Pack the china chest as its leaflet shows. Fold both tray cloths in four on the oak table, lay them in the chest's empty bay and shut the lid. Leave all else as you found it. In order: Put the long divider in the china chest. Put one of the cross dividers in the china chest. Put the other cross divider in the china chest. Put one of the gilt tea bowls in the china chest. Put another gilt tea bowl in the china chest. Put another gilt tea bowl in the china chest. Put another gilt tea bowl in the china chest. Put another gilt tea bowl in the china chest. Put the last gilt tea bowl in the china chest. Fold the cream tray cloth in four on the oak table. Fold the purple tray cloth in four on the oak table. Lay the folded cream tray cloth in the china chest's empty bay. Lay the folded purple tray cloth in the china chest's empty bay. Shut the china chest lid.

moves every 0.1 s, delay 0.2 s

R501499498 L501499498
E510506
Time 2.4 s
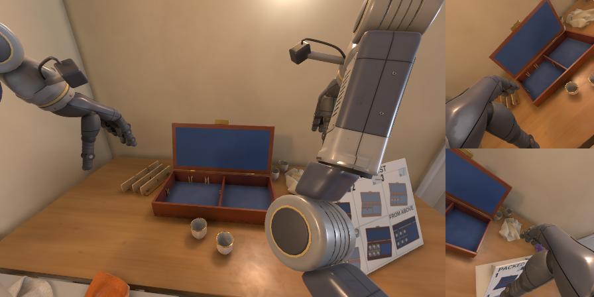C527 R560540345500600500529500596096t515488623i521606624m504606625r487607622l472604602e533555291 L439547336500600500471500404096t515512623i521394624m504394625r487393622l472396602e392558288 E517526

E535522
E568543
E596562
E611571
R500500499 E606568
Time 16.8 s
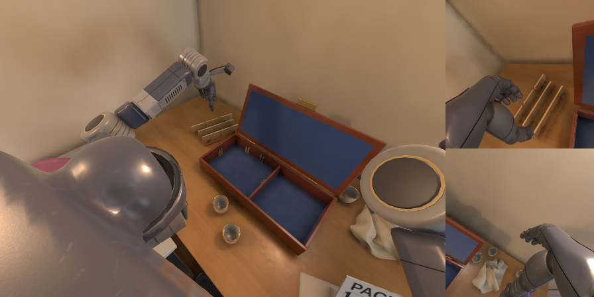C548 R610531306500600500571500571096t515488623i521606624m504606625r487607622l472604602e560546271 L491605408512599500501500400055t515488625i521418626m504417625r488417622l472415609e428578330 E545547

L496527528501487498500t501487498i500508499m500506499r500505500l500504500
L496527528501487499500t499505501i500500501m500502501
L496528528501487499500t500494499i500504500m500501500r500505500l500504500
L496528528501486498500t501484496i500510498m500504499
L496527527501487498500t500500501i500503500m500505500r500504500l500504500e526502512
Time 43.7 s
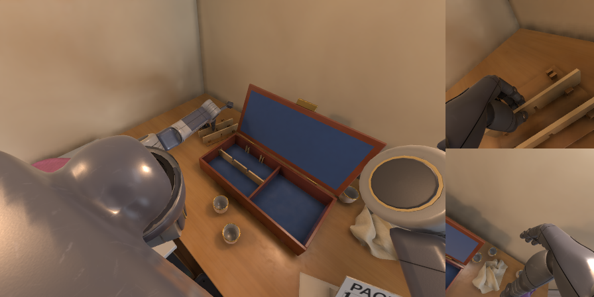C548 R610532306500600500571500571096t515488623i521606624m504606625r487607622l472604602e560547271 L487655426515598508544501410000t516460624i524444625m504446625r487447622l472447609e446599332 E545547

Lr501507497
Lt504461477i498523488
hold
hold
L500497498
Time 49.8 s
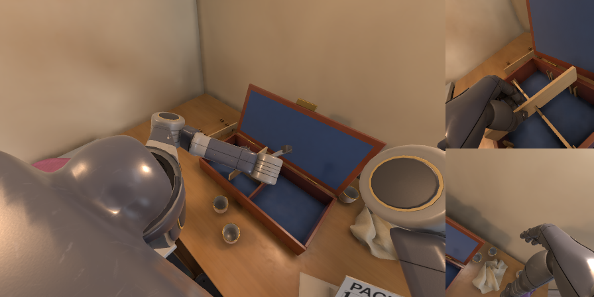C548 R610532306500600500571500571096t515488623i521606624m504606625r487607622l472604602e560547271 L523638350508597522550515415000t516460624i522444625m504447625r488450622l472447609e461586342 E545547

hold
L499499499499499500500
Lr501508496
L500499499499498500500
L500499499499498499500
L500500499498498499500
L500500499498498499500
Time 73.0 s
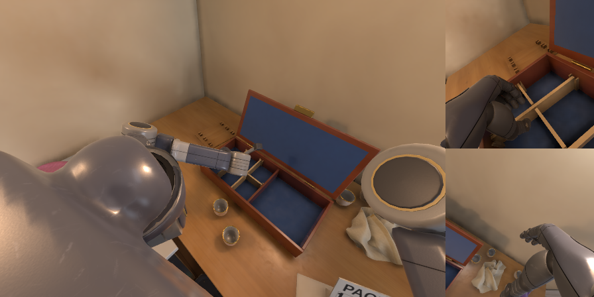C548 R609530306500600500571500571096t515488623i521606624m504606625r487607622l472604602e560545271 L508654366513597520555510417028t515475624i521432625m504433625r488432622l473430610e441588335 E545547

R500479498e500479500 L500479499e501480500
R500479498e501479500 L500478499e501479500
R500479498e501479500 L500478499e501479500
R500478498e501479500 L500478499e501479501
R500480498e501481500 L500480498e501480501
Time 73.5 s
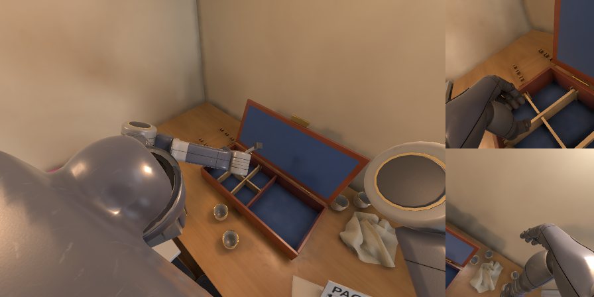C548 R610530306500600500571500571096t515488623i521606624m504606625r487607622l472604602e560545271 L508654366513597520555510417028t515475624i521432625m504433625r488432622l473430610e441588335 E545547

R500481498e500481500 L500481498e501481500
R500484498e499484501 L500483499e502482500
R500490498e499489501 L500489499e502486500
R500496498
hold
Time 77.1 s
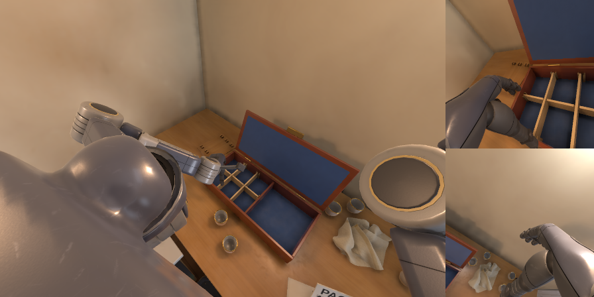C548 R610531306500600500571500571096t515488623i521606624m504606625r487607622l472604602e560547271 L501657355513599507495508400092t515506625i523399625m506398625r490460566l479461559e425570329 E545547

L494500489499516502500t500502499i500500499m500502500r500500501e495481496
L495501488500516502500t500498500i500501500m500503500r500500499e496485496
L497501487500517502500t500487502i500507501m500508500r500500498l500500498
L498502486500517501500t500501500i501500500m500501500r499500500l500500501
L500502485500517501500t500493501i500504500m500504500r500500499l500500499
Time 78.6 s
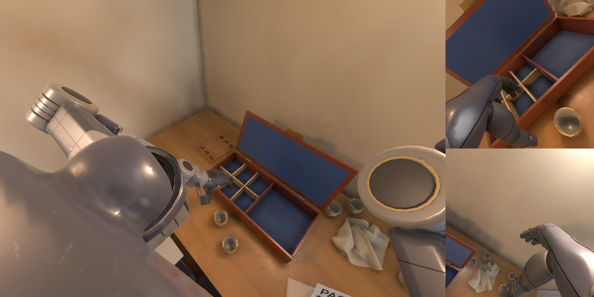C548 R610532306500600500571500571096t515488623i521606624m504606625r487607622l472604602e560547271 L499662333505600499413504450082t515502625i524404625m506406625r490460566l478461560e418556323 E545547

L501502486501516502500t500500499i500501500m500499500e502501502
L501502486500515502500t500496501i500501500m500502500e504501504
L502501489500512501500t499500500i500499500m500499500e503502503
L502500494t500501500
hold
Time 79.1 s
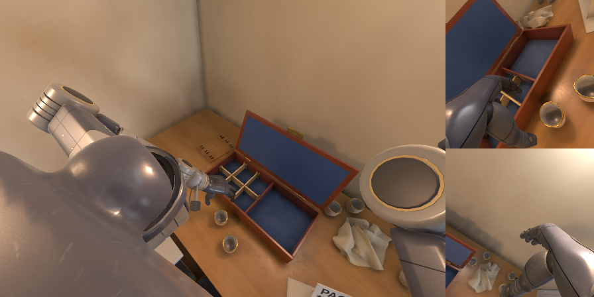C548 R610532306500600500571500571096t515488623i521606624m504606625r487607622l472604602e560547271 L499663326502600499402502479079t515500625i524406626m506407625r490460566l478461560e419556323 E545547

Lt500501500e497503497
hold
hold
Re500499500 Le496504496
hold
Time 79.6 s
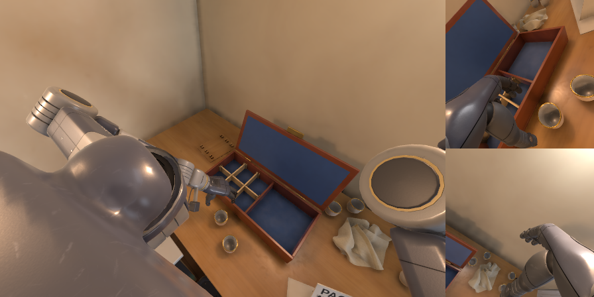C548 R610531306500600500571500571096t515488623i521606624m504606625r487607622l472604602e560547271 L500663325502600499402502481081t515501625i524406626m506406625r490460566l478461560e418558322 E545547

Le496505495
Re501500500 Le493508492
Le491510490
Le491513488
Le488519482
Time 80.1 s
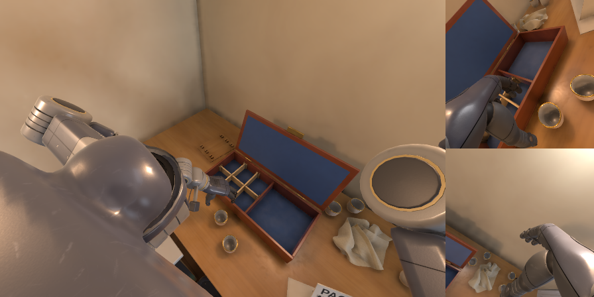C548 R610531306500600500571500571096t515488623i521606624m504606625r487607622l472604602e560546271 L500663325502600499402502481081t515501625i524406626m506406625r490460566l478461560e415561319 E545547

Le485526474
L500500497501503500500m500501500e489523478
L501501491501509500500t500495501i500503501m500503500r500500499l501500499e504499506
L502503486501514501500t500501500i500499500m500501500r500499500l501500500e517478531
L501505487501515501500t500494501i500503501m500503500r500500499l500500499e517482528
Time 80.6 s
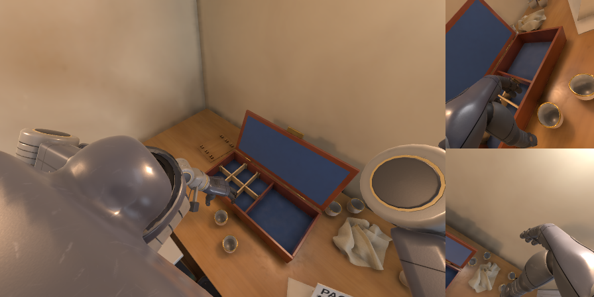C548 R610531306500600500571500571096t515488623i521606624m504606625r487607622l472604602e560546271 L500663324502600499401502485081t515501625i524406626m506406625r490460566l478461560e408571308 E545547

L501508489500513501500t500487500i500506500m500506499r500500497l500500498
L501510490500510501500t501478500i499511500m500510499r500500497
L501511492501507500500t500504499i500498499m500497500r500500501l500500501
L500511494501504500500r500500502
L500510497
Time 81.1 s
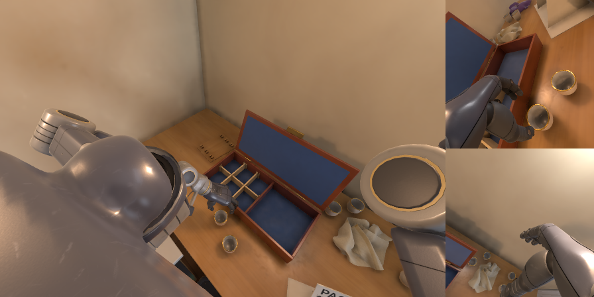C548 R610531306500600500571500571096t515488623i521606624m504606625r487607622l472604602e560546271 L500667318500600499400500508055t516485626i523414626m506415625r490460563l479461557e414567317 E545547

L501508498r500500501
L500505499
hold
hold
hold
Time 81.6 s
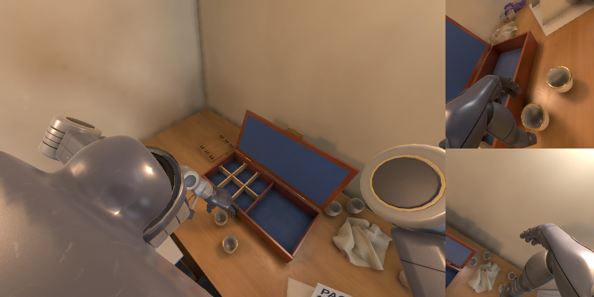C548 R610531306500600500571500571096t515488623i521606624m504606625r487607622l472604602e560546271 L500672318500600500401500511078t515499625i524407625m506407625r490460566l478461559e415572318 E545547

hold
L500502499
L500505499
L500509499
L500512499
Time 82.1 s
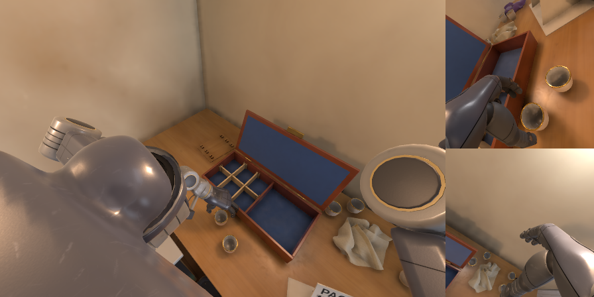C548 R610531306500600500571500571096t515488623i521606624m504606625r487607622l472604602e560546271 L500673318500600500401500511078t515499625i524407625m506407625r490460566l478461559e415572318 E545547

L500515499
L500517500
L500516499
L500514498
L500510499
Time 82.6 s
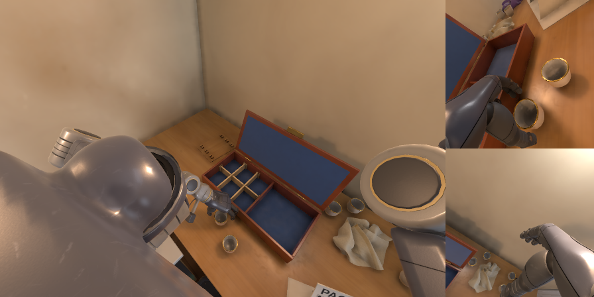C548 R610531306500600500571500571096t515488623i521606624m504606625r487607622l472604602e560546271 L500681318500600500401500511078t515499625i524407625m506407625r490460566l478461559e415579316 E545547

L500505499
L500502499
hold
hold
hold
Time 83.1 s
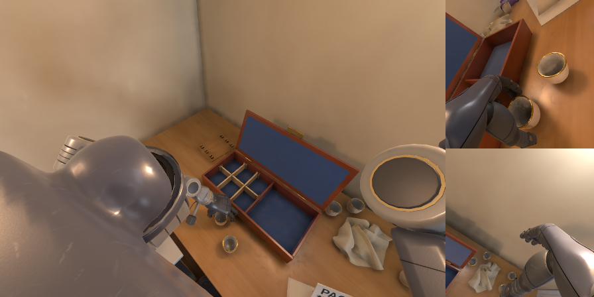C548 R610531306500600500571500571096t515488623i521606624m504606625r487607622l472604602e560546271 L500685318500600500401500511078t515499625i524407625m506407625r490460566l478461559e416584315 E545547

Lt500496500i500505500m500505500
hold
Li500505500m500505500
Lt500496500i500505500m500505500
Lt500496500i500505500m500505500
Li500505500m500505500
Lt500496500i500505500m500505500
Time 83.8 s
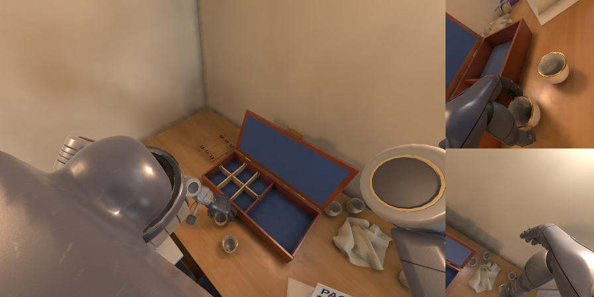C548 R610531306500600500571500571096t515488623i521606624m504606625r487607622l472604602e560546271 L500685318500600500401500511068t515495625i524413625m506412625r490460566l478461559e416584315 E545547

Lt500496500i500505500m500505500
Li500505500m500505500
Lt500496500i500505500m500505500
Lt500496500i500505500m500505500
Lt500501500i501500500m500505500
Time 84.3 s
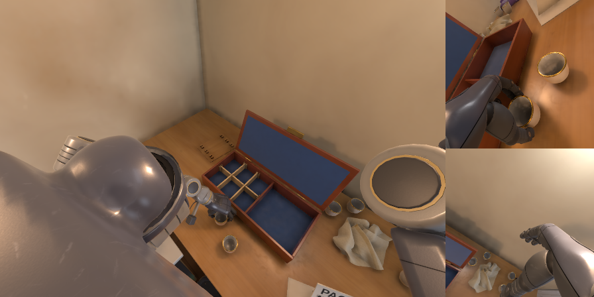C548 R610531306500600500571500571096t515488623i521606624m504606625r487607622l472604602e560546271 L500685318500600500401500511055t515490625i523420625m506420625r490460566l478461559e416584315 E545547

Lt500495500i500501500m500502500
Lt500489499i499504500m500503499r500500498l501500498
Lt501483498i499507499m500505498r500500497
Ll501500497
Lt501484498i500509499m500509498r500500497
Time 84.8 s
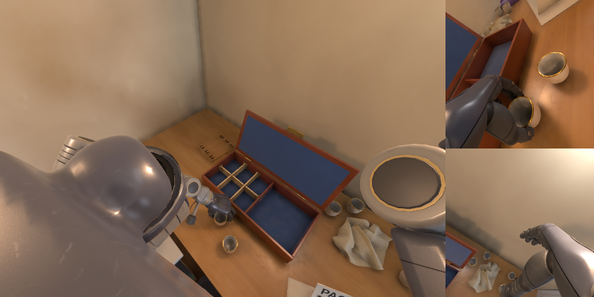C548 R610531306500600500571500571096t515488623i521606624m504606625r487607622l472604602e560546271 L500685318500600500401500511051t515488625i524423626m506423626r490460565l479461559e416584315 E545547

Lr500500497l501500498
Li499509499l500500498
Lr500500497l500500498
hold
L500497499m500508498r500499497l500499498e502496504
L500495499
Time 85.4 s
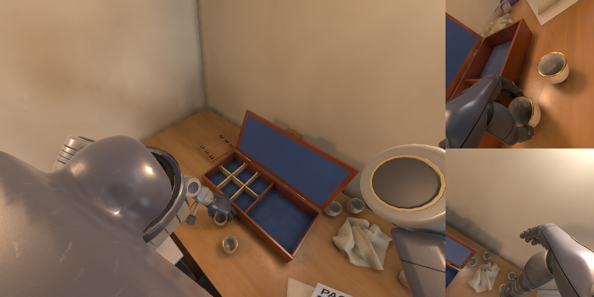C548 R610531306500600500571500571096t515488623i521606624m504606625r487607622l472604602e560546271 L500685318500600500401500511050t515488624i524423626m506423625r490460560l479461555e416584315 E545547

L500491498
L501485498r499499498l500499498
L501479499
L501474498
L501473500r500498499l500499499
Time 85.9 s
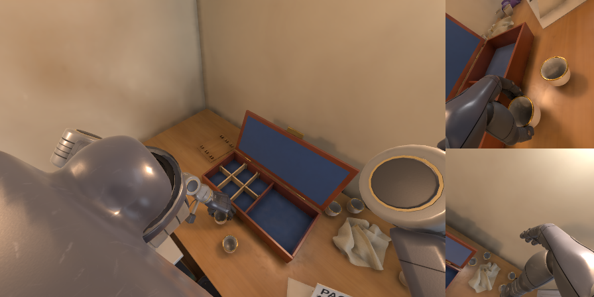C548 R610532306500600500571500571096t515488623i521606624m504606625r487607622l472604602e560547271 L500680318500600500401500511050t515488624i524423626m506423625r490459557l478459552e416580317 E545547

L501474503500499500500
L502477509500497500500e499483502
L504481516500496500500e502486505
L506486522500495500500
L507490528500494500500
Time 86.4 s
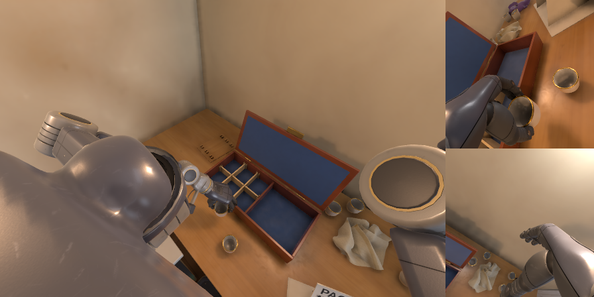C548 R610532306500600500571500571096t515488623i521606624m504606625r487607622l472604602e560547271 L501667322500600500400500508050t515488624i524423626m506423625r490457556l478458551e415569318 E545547

L507493532500493500500
L507494534500492500500
L508495535500491500500e510502511
L508496535500491500500e512500513
L507498535501492500500e512503512
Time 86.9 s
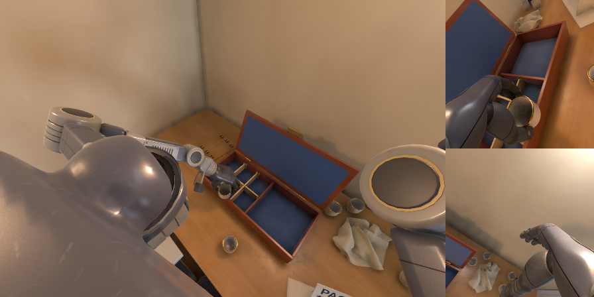C548 R610531306500600500571500571096t515488623i521606624m504606625r487607622l472604602e560546271 L505662339500600499400500494050t515488624i524423626m506423625r490457556l478458551e417568321 E545547

L508499535501492500500e511504511
L508499535501491500500e513504512
L507499535501491500500e514505512
L507500535500491500500e515506512
L507500535500492500500e516506512
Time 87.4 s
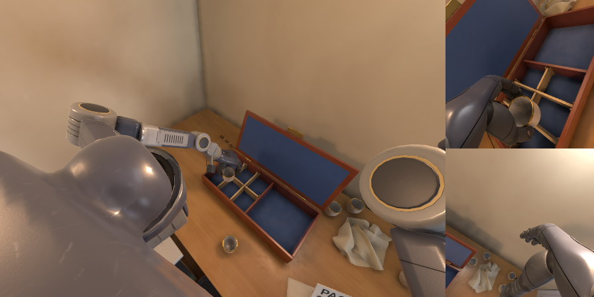C548 R610531306500600500571500571096t515488623i521606624m504606625r487607622l472604602e560546271 L509662360500600500402500478050t515488624i524423626m506423625r490457556l478458551e423569327 E545547

L507501534501492500500
L508501533501491500500
L507502529501492500500
L505503524501494500500
L503505517501496500500
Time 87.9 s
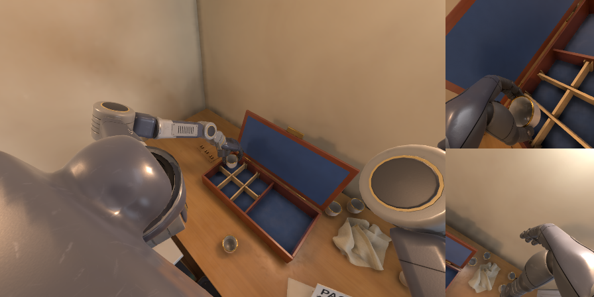C548 R610532306500600500571500571096t515488623i521606624m504606625r487607622l472604602e560547271 L513663379500600499407500462050t515488624i524423626m506423625r490457556l478458551e432572334 E545547

L502505510500497500500
L501504505
L501503501e505503502
L500502499501500500500e503499502
Le502501501
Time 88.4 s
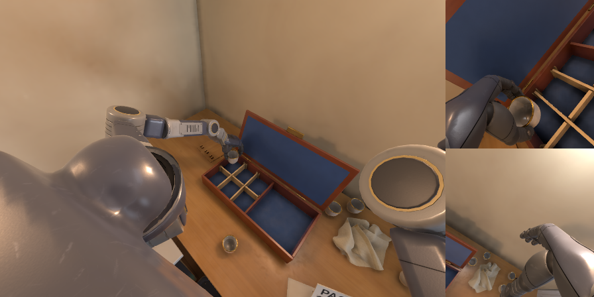C548 R610531306500600500571500571096t515488623i521606624m504606625r487607622l472604602e560547271 L515666387500600499410500457050t515488624i524423626m506423625r490457556l478458551e437577336 E545547

hold
hold
hold
L500501499
L500505498
L500510498
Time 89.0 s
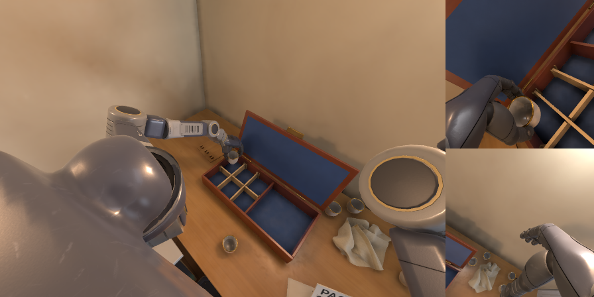C548 R610532306500600500571500571096t515488623i521606624m504606625r487607622l472604602e560547271 L514667387500600500410500457050t515488624i524423626m506423625r490457556l478458551e437577336 E545547

L500514499
L500516498
L500517498
L500516499
L500513499e507511500
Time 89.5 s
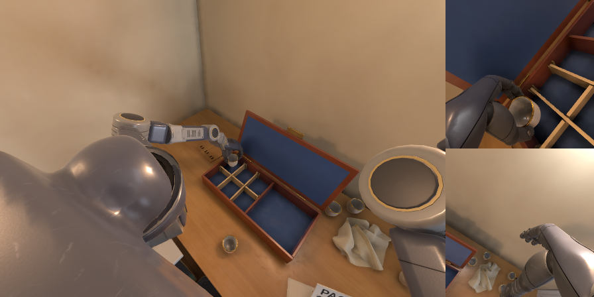C548 R610532306500600500571500571096t515488623i521606624m504606625r487607622l472604602e560547271 L514673387500600500410500457050t515488624i524423626m506423625r490457556l478458551e438583335 E545547

L500510498
L500508498
L500506499
L500505499
L500503498
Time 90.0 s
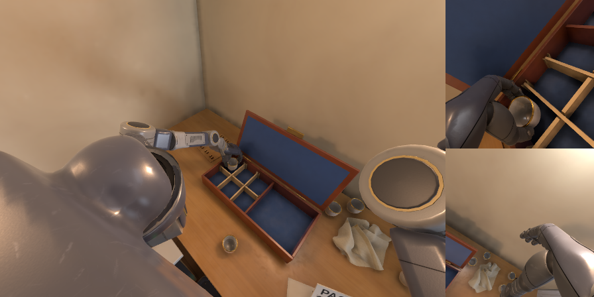C548 R610532306500600500571500571096t515488623i521606624m504606625r487607622l472604602e560547271 L514681387500600500410500457050t515488624i524423626m506423625r490457556l478458551e441588334 E545547

L500502498
hold
hold
Lt500488499i500506499m500506499
Lt500496500i500502500m500502500
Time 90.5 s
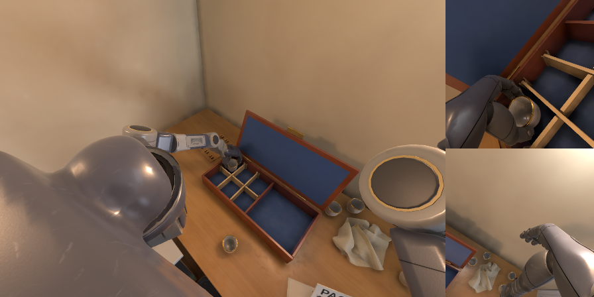C548 R610531306500600500571500571096t515488623i521606624m504606625r487607622l472604602e560547271 L514683387500600500410500457050t515488624i524423626m506423625r490457556l478458551e441591334 E545547

Lt500501500i500499500m500499500
Lt500502500i500498500m500498500
Lt500503500i500496500m500496500
Lt500504500i500495500m500495500
Lt500504500i500493500m500491500r500502504l500502503
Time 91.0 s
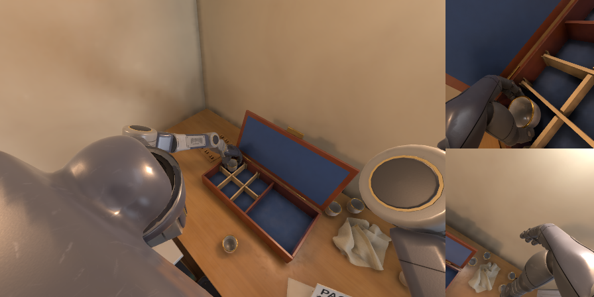C548 R610532306500600500571500571096t515488623i521606624m504606625r487607622l472604602e560547271 L514683387500600500410500457053t515490624i524422626m506423625r490457556l478458551e441591334 E545547

Lt500501500m500490500r500501504l500501503
Lt500499500m500489500r500502507l501502506
Lm500490499l501500504
Lm500490499r500500504l500500503
Lr500500502l500500502
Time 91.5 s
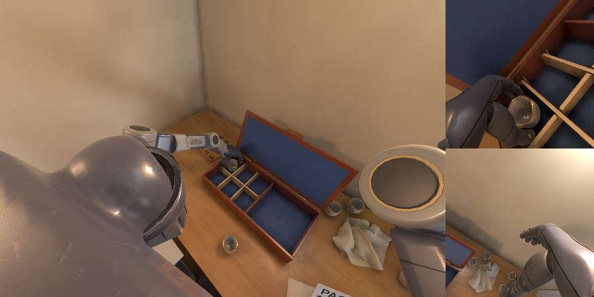C548 R610531306500600500571500571096t515488623i521606624m504606625r487607622l472604602e560547271 L514683387500600500410500457062t515493624i524414626m506418625r490459560l478459554e441591334 E545547

Lm499492500r500500502
Lm499494500
Lr500500502l500500501
hold
Lm500496500
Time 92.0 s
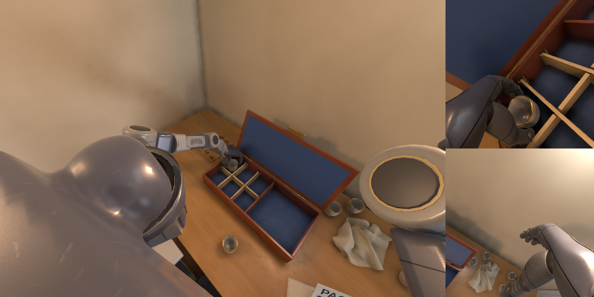C548 R610532306500600500571500571096t515488623i521606624m504606625r487607622l472604602e560547271 L514683387500600500410500457063t515492624i524414626m506412625r490459565l478460558e441591334 E545547

L501497500m500497500l501501501
L501494500m500498500
L501490499m500499500
L500487499
L499484498m500501501
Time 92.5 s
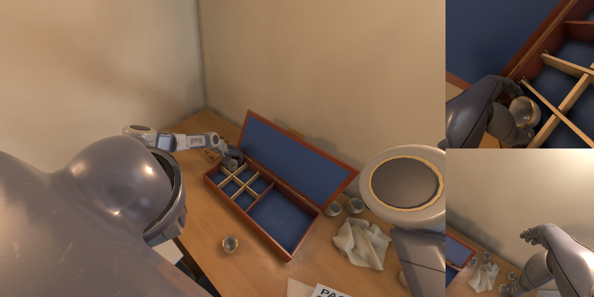C548 R610532306500600500571500571096t515488623i521606624m504606625r487607622l472604602e560547271 L514682387500600500410500457064t515492625i524414626m506411625r490459566l479461559e441590334 E545547

L499480497t500501500m500500501e495482504
L499479492500502500500m500503500
L498480487500504500500t500502500i499499500m500502500
L496484479500506500500
L494488472500509500500i500498500m500499500
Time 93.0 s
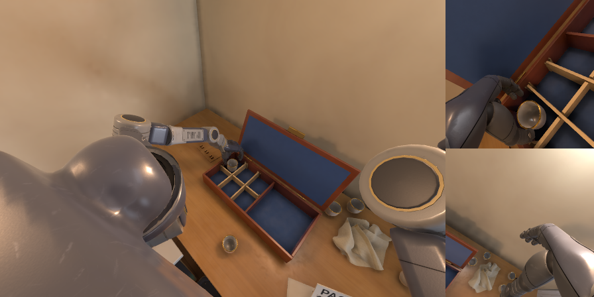C548 R610531306500600500571500571096t515488623i521606624m504606625r487607622l472604602e560547271 L514673386500600500409500458065t515492625i524414626m506411626r490459566l479461560e438582335 E545547

L492491465500512500500t500502500i500498500e483495490
L491494460500513500500e482496488
L491496457499514500500t500503500i500497500m500497500e482499486
L491495456499515500500t500502500i500499500m500499500
L491496456500515500500t500503500i500497500m500497500
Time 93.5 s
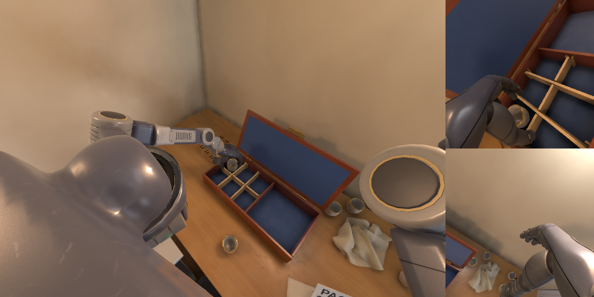C548 R610531306500600500571500571096t515488623i521606624m504606625r487607622l472604602e560546271 L511667370500600500403500475068t515494625i524412626m506412626r490459566l479461560e428577330 E545547

L491497456500514500500i500499500m500499500
L493497456499513500500t500503500i500497500m500497500e488496489
L495498456499513500500e491495492
L497499456500512500500i500498500m500498500e494496494
L500501456500510500500
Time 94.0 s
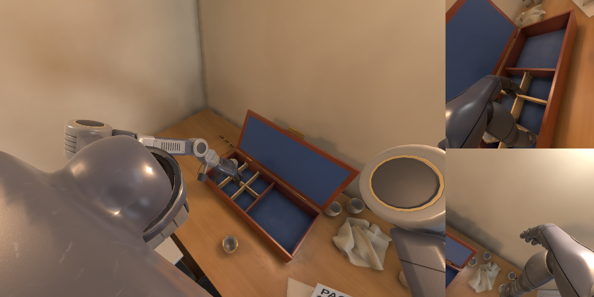C548 R610531306500600500571500571096t515488623i521606624m504606625r487607622l472604602e560547271 L506666346500600500400500503074t515498625i524409626m506409626r490459566l479461560e419576322 E545547

L502502456500509500500
L503503455500509500500
L504504455499509500500e508496510
L505504455499508500500e512496514
L505504457500508500500e511502511
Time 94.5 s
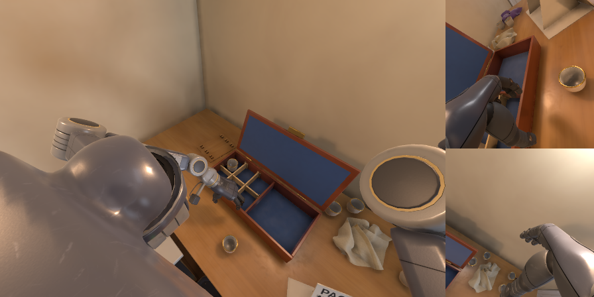C548 R610531306500600500571500571096t515488623i521606624m504606625r487607622l472604602e560546271 L506667322500600500403500522077t515499625i524407626m506407626r490459566l479461560e417574320 E545547

L504505458500508500500e506513503
L503507462500507500500e502521496
L503509469500505500500
L502513478500504500500
L501516486500503500500e498526485
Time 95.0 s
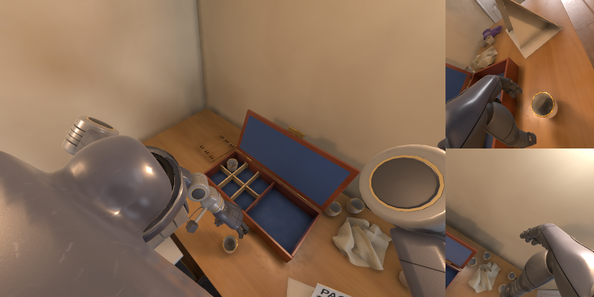C548 R610532306500600500571500571096t515488623i521606624m504606625r487607622l472604602e560547271 L508670299500600500407500537077t515499625i524407626m506407626r490459566l479461560e421578323 E545547

L501518492e493530475
L501519496e493529472
L499518499e495525474
L499515499e497520477
L500510499e499515483
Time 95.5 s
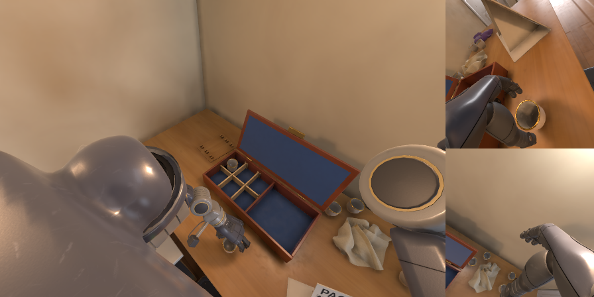C548 R610532306500600500571500571096t515488623i521606624m504606625r487607622l472604602e560547271 L509680293500600500409500541077t515499625i524407626m506407626r490459566l479461560e418593312 E545547

L500506499e500510488
L500503500e500506493
L500501499
hold
hold
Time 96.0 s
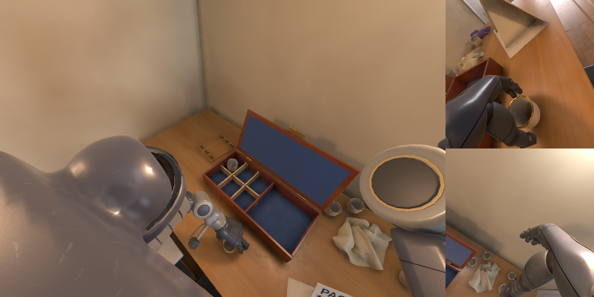C548 R610531306500600500571500571096t515488623i521606624m504606625r487607622l472604602e560546271 L509685293500600500409500541077t515499625i524407626m506407626r490459566l479461560e417600303 E545547

Lt500496500i500504500m500505500
hold
hold
Lt500496500i500504500m500505500
Lt500496500m500505500
Lt500496500i500504500m500505500
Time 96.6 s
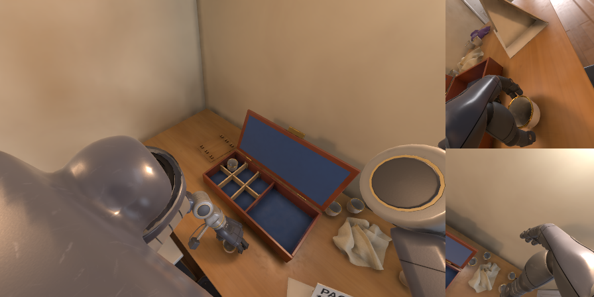C548 R610531306500600500571500571096t515488623i521606624m504606625r487607622l472604602e560546271 L509685293500600500409500541070t515496625i524411626m506412626r490459566l479461560e417600303 E545547

Lt500496500i500504500m500505500
Lt500496500i500504500m500505500
Lt500496500i500504500m500505500
Lt500496500i500505500m500505500
Lt500496500m500506500
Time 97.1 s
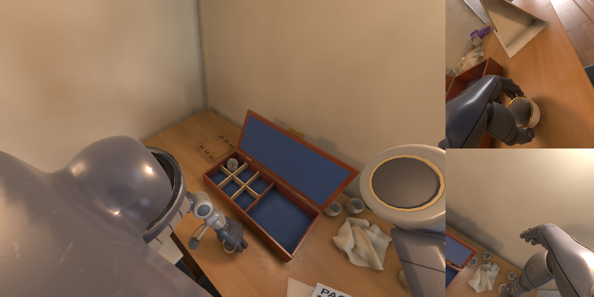C548 R610531306500600500571500571096t515488623i521606624m504606625r487607622l472604602e560546271 L509685293500600500409500541058t515490625i524417626m506419626r490459566l479461560e417600303 E545547

Lt500501500i500505500m500500499
Li500505500
Li500506500
Lt500495500i500501500m500503500
Lt501488499i500503499m500506499r500500498l500500498
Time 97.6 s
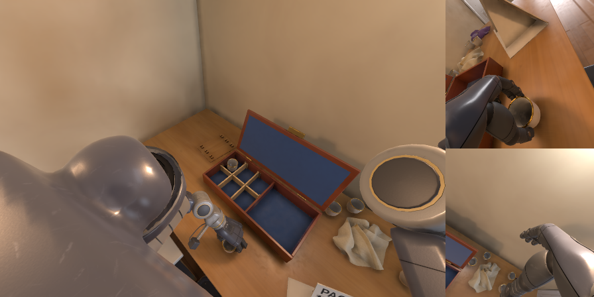C548 R610531306500600500571500571096t515488623i521606624m504606625r487607622l472604602e560546271 L509685293500600500409500541053t515490625i524423626m506421625r490459566l479461560e417600303 E545547

Lt501482498i499505499m500508499r500500497
Ll501500497
Li499508498m500509498r500500497
Lr500500497l501499497
Li499508499
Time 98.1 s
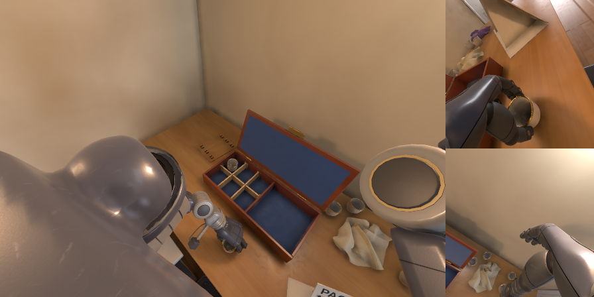C548 R610531306500600500571500571096t515488623i521606624m504606625r487607622l472604602e560546271 L509685293500600500409500541050t515488624i524423626m506423625r490459563l479461557e417600303 E545547

Lr500500497l500500498
Lr500500497l500500498
L500499499
L500496499r500499497l500499498e501497505
L500492499e501493509
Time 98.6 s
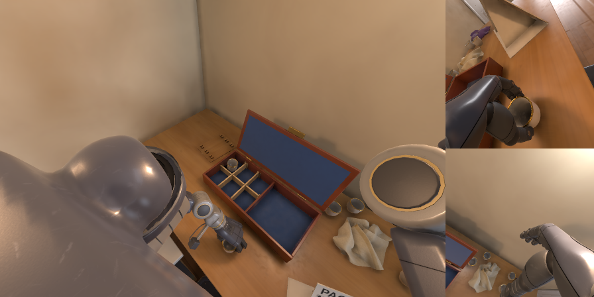C548 R610531306500600500571500571096t515488623i521606624m504606625r487607622l472604602e560546271 L509685293500600500409500541050t515488624i524423625m506423625r490460559l479460554e417600303 E545547

L500487499e501488513
L500483499r499499499l500499499e501484517
L500477498e500481517
L500474499e500478517
L500474502r500499499e500477516
